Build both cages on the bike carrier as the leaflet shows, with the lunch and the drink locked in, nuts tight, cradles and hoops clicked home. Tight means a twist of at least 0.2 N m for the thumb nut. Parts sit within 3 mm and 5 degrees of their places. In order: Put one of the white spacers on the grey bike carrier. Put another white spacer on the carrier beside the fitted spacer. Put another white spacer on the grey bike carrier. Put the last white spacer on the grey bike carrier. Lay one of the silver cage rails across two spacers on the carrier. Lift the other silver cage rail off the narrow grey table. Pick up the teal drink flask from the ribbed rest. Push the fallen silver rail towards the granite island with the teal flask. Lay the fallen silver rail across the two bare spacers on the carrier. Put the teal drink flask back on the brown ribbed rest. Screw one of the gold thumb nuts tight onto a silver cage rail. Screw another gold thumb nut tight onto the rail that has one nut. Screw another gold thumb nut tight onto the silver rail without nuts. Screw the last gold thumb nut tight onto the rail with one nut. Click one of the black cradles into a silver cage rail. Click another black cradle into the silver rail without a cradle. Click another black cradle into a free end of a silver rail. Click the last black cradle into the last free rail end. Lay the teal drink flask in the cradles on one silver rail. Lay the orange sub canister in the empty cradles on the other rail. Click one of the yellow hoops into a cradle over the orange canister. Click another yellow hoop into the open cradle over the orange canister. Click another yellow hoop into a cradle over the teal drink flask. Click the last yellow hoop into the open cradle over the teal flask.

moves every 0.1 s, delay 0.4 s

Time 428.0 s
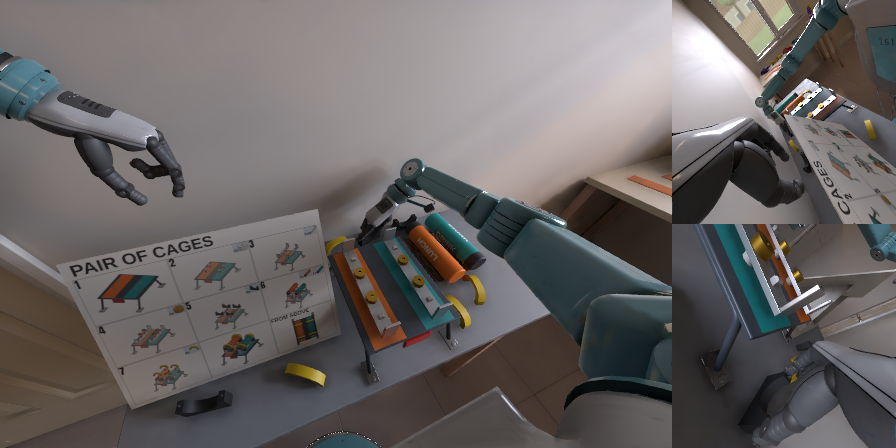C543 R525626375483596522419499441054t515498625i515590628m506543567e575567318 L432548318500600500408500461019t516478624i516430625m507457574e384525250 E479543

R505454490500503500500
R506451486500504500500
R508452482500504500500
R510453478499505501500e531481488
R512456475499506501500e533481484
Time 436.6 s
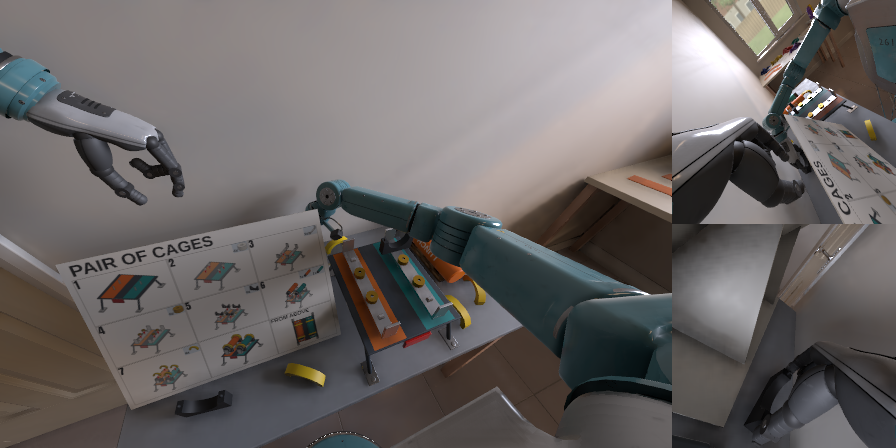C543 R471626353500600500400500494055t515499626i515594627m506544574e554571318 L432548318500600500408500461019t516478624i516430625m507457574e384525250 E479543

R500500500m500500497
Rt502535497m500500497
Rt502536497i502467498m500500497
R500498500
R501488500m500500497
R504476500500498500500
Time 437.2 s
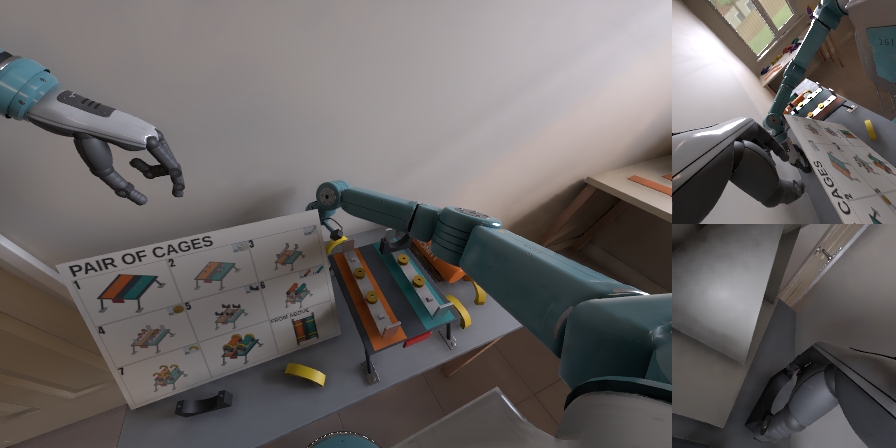C543 R471626352500600500400500494051t515501626i515591627m506544568e554571318 L432548318500600500408500461019t516478624i516430625m507457574e384525250 E479543

R510463501500497500500
R516456502500497500500m500501498
R522453502500497500500e521477507
R527455501500496500500
R533459500499496500500
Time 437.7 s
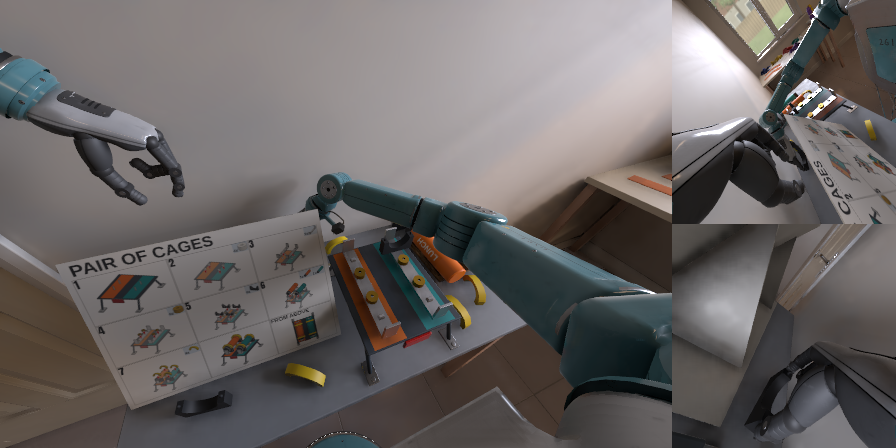C543 R473617353500600500400500492051t515501625i515591627m506544564e557567320 L432548318500600500408500461019t516478624i516430625m507457574e384525250 E479543

R536463499499495500500
R539467496499495500500
R542472492500495500500
R541481482500494499500
R537492472499492499500e537495486
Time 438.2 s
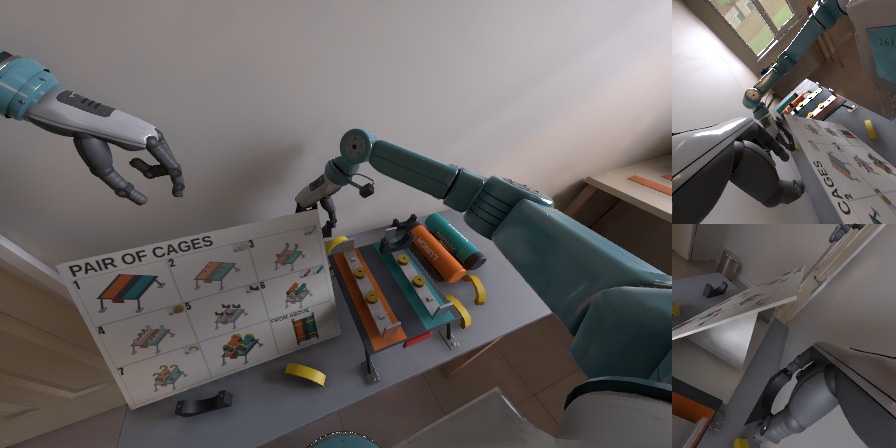C543 R489594353500600500401500485052t515501625i515591627m506545563e571557321 L432548318500600500408500461019t516478624i516430625m507457574e384525250 E479543

R524509465499492500500
R510523464499492500500
R502528475499494500500
R499524489499497500500
R499514496
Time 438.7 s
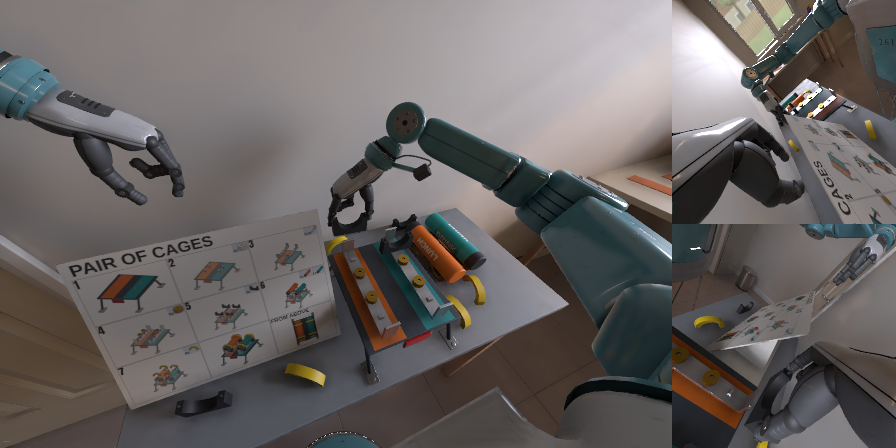C543 R508587342500600501404500473052t515501625i515591627m506545563e589554316 L432548318500600500408500461019t516478624i516430625m507457574e384525250 E479543

R500505499500499500500
R500500500
hold
R500500500
R500503501
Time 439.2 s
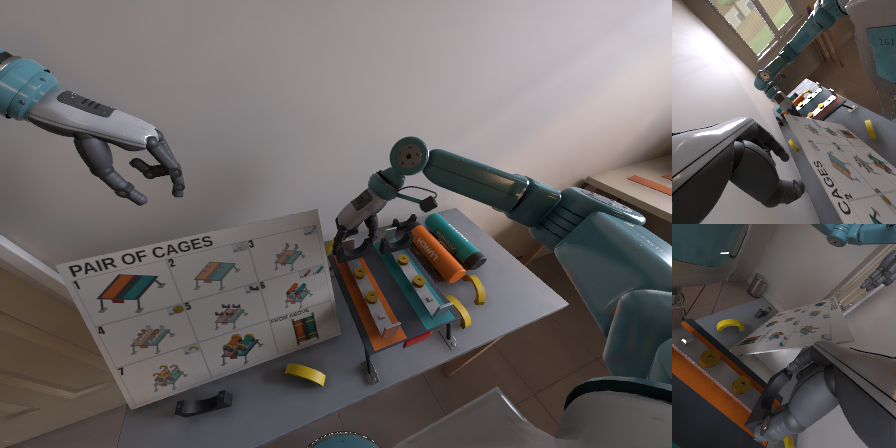C543 R508597335500600500406500467052t515501625i515591627m506545563e592559313 L432548318500600500408500461019t516478624i516430625m507457574e384525250 E479543

R500506502
R500507501
R500507500
R500508500
R500510500
R500511500
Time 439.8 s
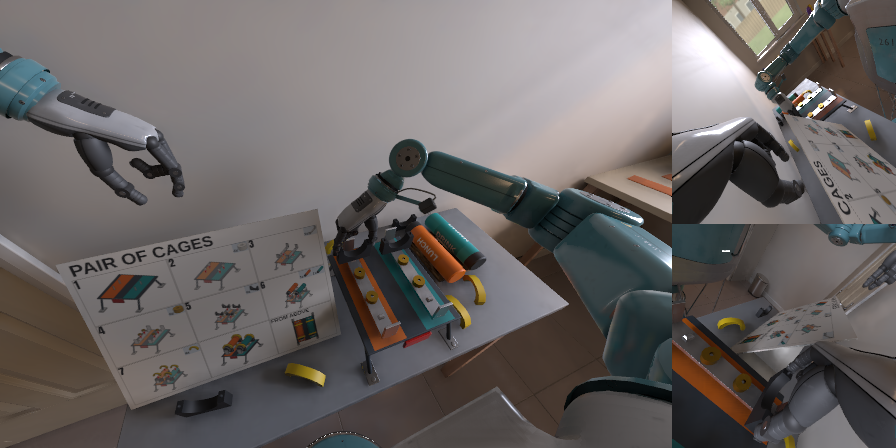C543 R508599335500600500406500467052t515501625i515591627m506545563e592559313 L432548318500600500408500461019t516478624i516430625m507457574e384525250 E479543

R501513500
R501514501
R501513501
hold
hold
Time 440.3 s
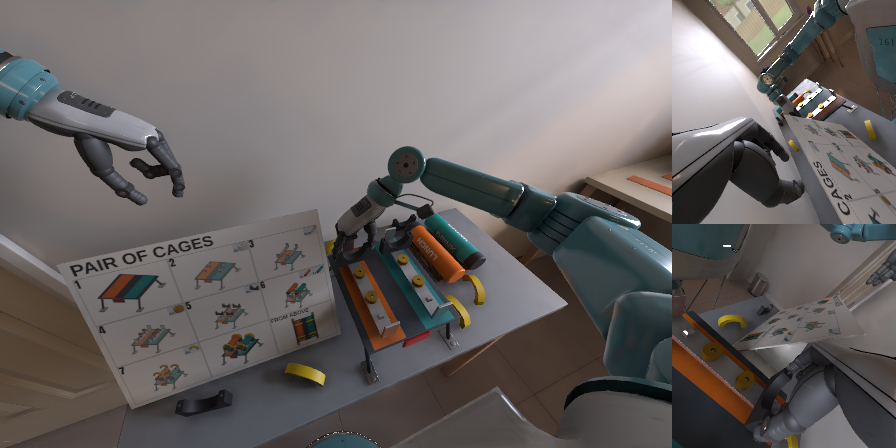C543 R508601336499600501406499467052t515501625i515590627m506545563e592561313 L432548318500600500408500461019t516478624i516430625m507457574e384525250 E479543

R501508501
R501504501
R501501501
R501497501
hold
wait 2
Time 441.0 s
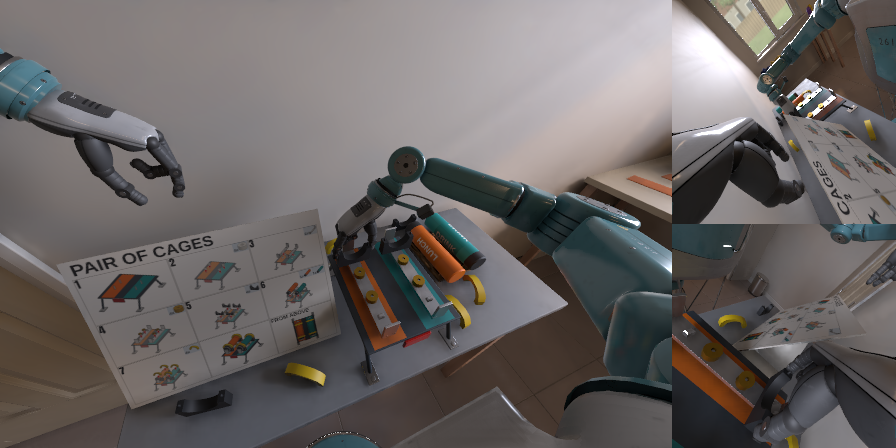C543 R508601335499600500406499467052t516501625i515590627m506545563e592561313 L432548318500600500408500461019t516478624i516430625m507457574e384525250 E479543

Rt501518501i501483501
R500499501t500499500i500499500
Ri500501500
R500500500t500499500i500501500
Rt500499500i500501500
R500500500t500498500i500501500
R500494500t499491498i499507498m500499504
R500488500t499497500i499504499m500499506
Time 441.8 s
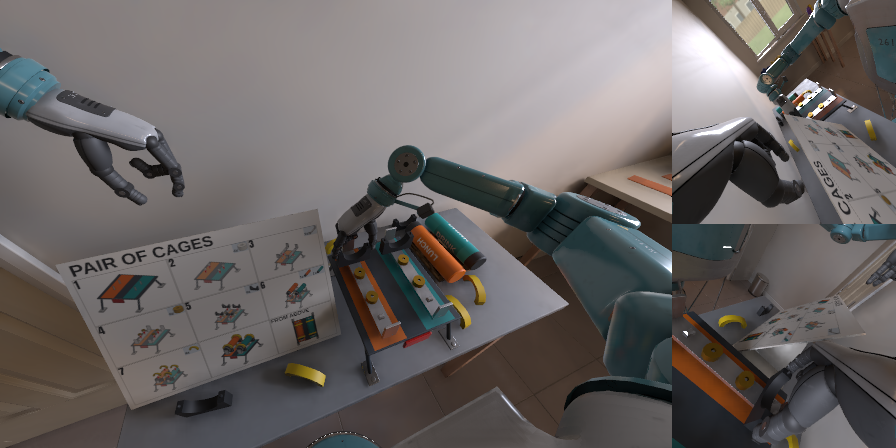C543 R508601335499600500406500467056t516499625i516594627m506545563e592561313 L432548318500600500408500461019t516478624i516430625m507457574e384525250 E479543

R500486500
R500488500m500500506
R501493500t500501500m500500505
Rm500500505
R500500500i500501500
hold
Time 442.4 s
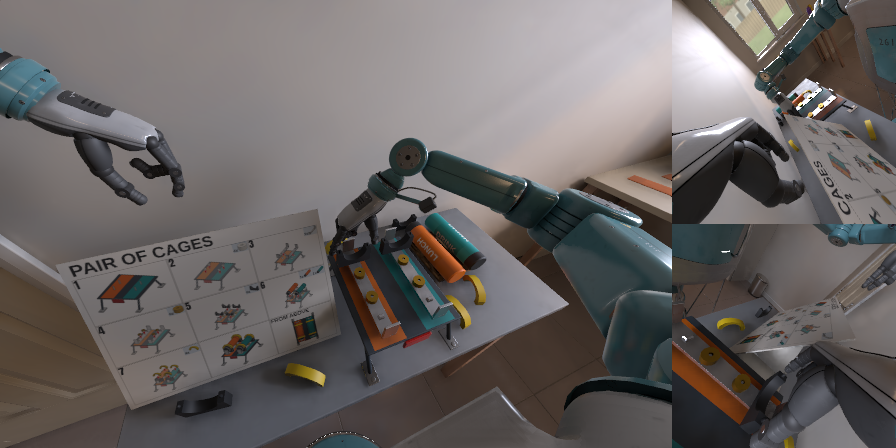C543 R508596336500600500406500467063t515494625i515599626m506544568e592559313 L432548318500600500408500461019t516478624i516430625m507457574e384525250 E479543

Rm500500501
Rt500499500
R500495501e501494501
R501485504
R503478513
R505477526
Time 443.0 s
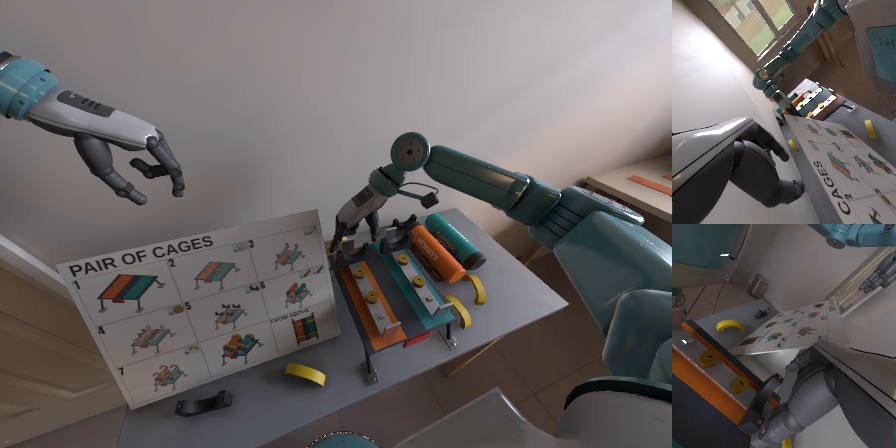C543 R509595335500600500406500467062t515494625i515600626m506543574e592558313 L432548318500600500408500461019t516478624i516430625m507457574e384525250 E479543

R505481531
R504487526
R503493516500500499500
R501498507
R500500502
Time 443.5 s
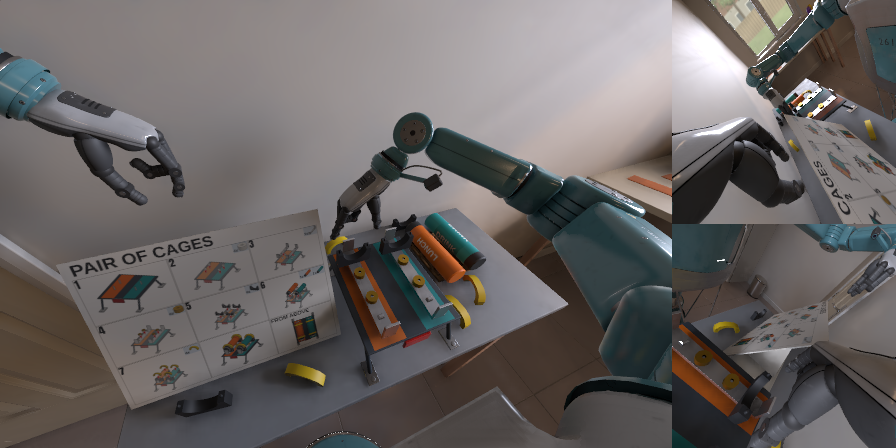C543 R510586343499600500406499467063t515493625i515600626m506543574e588554316 L432548318500600500408500461019t516478624i516430625m507457574e384525250 E479543

hold
hold
B500497500
B499490500
B497480500
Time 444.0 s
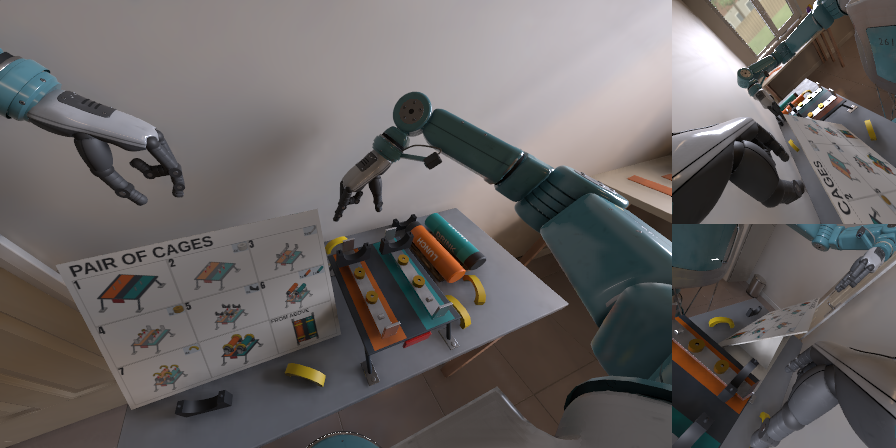C543 R511583349500600500406500467063t515493625i515600626m506543574e586553318 L432548318500600500408500461019t516478624i516430625m507457574e384525250 E479543

B496470500
B495461501
B494453501
B493446500
B492441500
